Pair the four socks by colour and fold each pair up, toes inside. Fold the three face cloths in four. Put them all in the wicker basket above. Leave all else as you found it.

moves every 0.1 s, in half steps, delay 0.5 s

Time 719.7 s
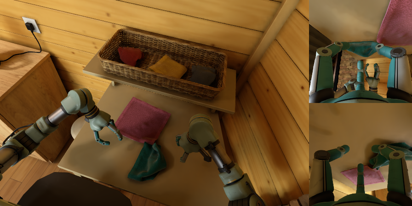C552 R551688334498600506401499484061t500462646i533519646m467519647e580643268 L468687348552582474503529596060t500538646i533481646m467481646e386668326

R498498498
hold
hold
R491496496500498498500t500491500i508504500m492504499
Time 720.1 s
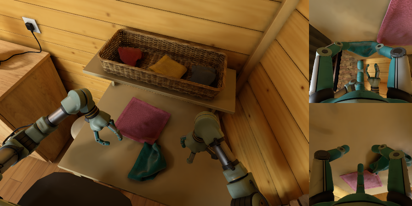C552 R556688333500600500403500478061t500462646i533519646m467519647e581641268 L468687348552582474503529596060t500538646i533481646m467481646e385668326

R481496492498494498500t500490500i509505500
R466494487497488497500i507504500m493504500e491506512
R451494479497484497500
R434494474495478497500
R423494467495474497500
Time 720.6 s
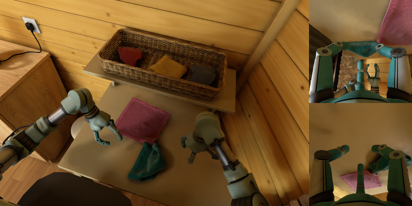C552 R556688333500600500403500478061t500461646i533519646m467519647e582641268 L468687348552582474503529596060t500538646i533481646m467481646e385668326

R411492465493470496500
R406492459493468496500 L496498499
R403492459491466496500
R403492459491468496500
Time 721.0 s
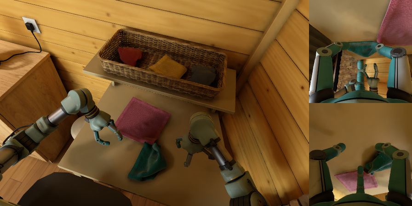C552 R551688331501600499404501471079t500452646i541523646m459524647e581641269 L468687348552582474503529596060t500538646i533481646m467481646e385668326

R406492461491468496500
R412492463493470496500e462496553
R421492467492474498500
R433494471494478499500
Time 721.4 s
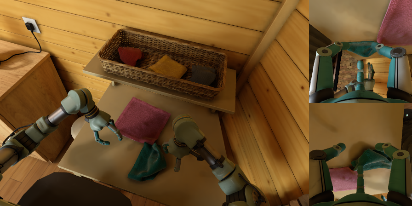C552 R537687325504600496411502455079t500452646i541524646m459524647e579640273 L468687348552582474503529596060t500538646i533481646m467481646e385668326

R448494476496482499500
R463496482496488499500
R480496489498492500500
hold
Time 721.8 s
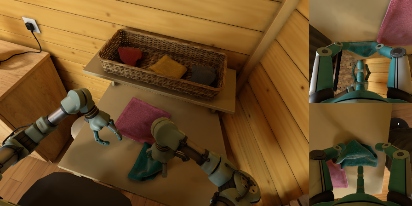C552 R522686319508599492420501440079t500452646i541524646m459524647e574638282 L468687348552581474503529596060t500538646i533481646m467481646e385668326

hold
hold
R486504497504500501500t500504500i496498500m504498500
R473512494506500501500t500508501i494497501m506497500
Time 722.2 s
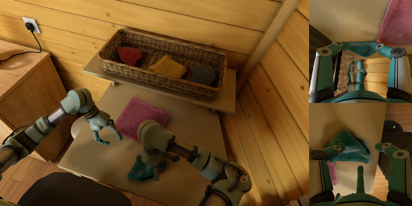C552 R513685315510599490426500432079t500452646i541524646m459524647e569637288 L468687348552581474503529596060t500538646i533481646m467481646e385668326

R451524489512498503500t500510499i488493498m512493498
R438536485516496503500t500502500i498499500m502499500e458556507
R426546484518496504500t500502500i498499500m502499500e450568506
R422550483518494504500t500515497i483490495m517490495e444576502
R431550487516496503500t500503500i498499500m502499500
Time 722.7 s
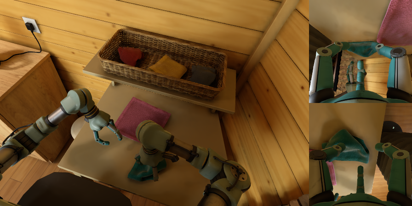C552 R513685315510599490427500431078t500453646i541523646m459524647e569637289 L468687348552581474503529596060t500538646i533481646m467481646e385668326

R443550490514496503500t500509498i489494497m511494497
R464546494t500494501i507504502m493504502
R478544495t500496501
R488540499
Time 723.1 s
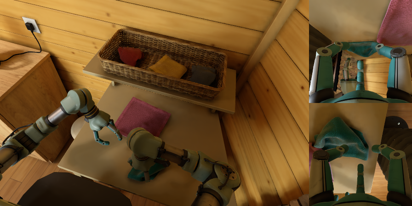C552 R504691314508600498428504430063t500459646i534520646m466520646e563644290 L468687348552581474503529596060t500538646i533481646m467481646e385668326

R492538500
R496534501i502501501
R498530500
R498524498e491530477
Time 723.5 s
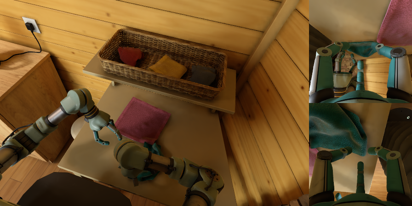C552 R493700312507600506430509429043t500468645i525514644m475515645e555655290 L468688348552581474503529596060t500538646i533481646m467481646e385668326

R498518498e492526482
R500512498e493520484
R500508498
hold
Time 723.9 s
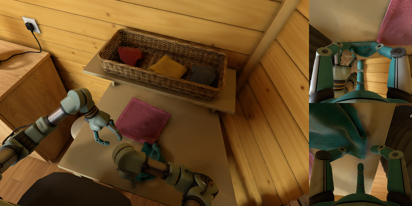C552 R492707313506600506430509429057t500464646i531518646m469518646e553661286 L468687348552581474503529596060t500538646i533481646m467481646e385668326

hold
hold
R500504498t500503500i496498500m503498500
Rt500504500m504498500
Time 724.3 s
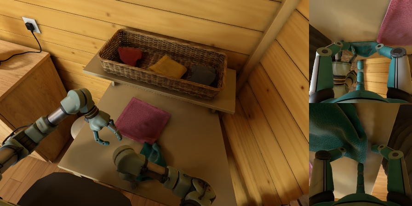C552 R491710313506600506430509429057t500464646i532519647m469518646e551665283 L468688348552581474503529596060t500538646i533481646m467481646e385668326

Rt500504500
R500504500t500504500i496498500m504498500
Rt500504500i496498500
Rt500504500m503498500
Rt500504500i500501500m503498500
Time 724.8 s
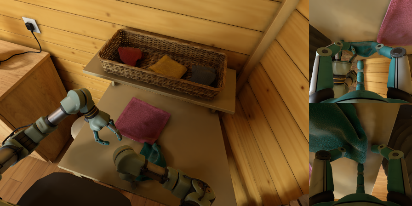C552 R491711312506600506430509429057t500464646i532518646m469518646e551666283 L468687348552581474503529596060t500538646i533481646m467481646e385668326

Rt500504500
Rt500504501m503498501
Rt500504500i501501501m503498501
Rt500505500
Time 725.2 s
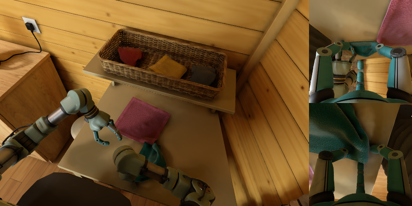C552 R491711312506600506430508429048t500470646i531517646m473516646e551666283 L468687348552581474503529596060t500538646i533481646m467481646e385668326

Rt500506500m504497501
Rt500505500m504497500
Rt500506500m504497500
Rt500506500m505497500
Rt500506500m504497500
Rt500506500m505497500
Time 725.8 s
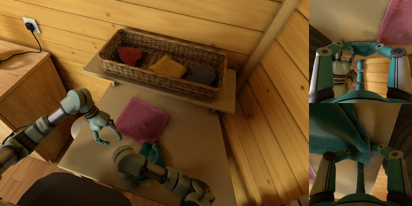C552 R491711313506600506430509429041t500476647i531517646m477514647e551666283 L468687348552581474503529596060t500538646i533481646m467481646e385668326

Rt500506500m505497500
Rt500506500m505497500
Rt500501499m505497499
Rm506497499
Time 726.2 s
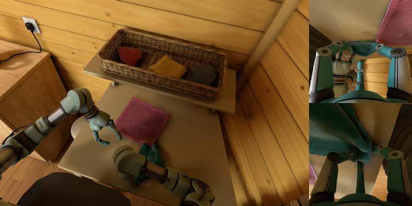C552 R491711313506600506430509429034t500482647i531517646m481511647e551666283 L468687348552581474503529596060t500538646i533481646m467481646e385668326

Rm506497499
hold
R501504496m505497500
Rm505497500
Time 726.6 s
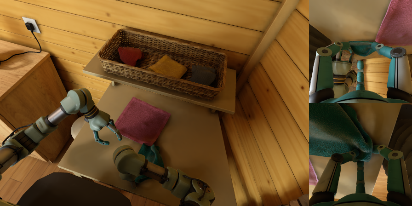C552 R491711313506600507430509429027t500488648i531518646m486508647e551666283 L468687348552581474503529596060t500538646i533481646m467481646e385668326

Rm506497500
Rm507497499
Rm507496499
Rt500508496i490495497m512493492
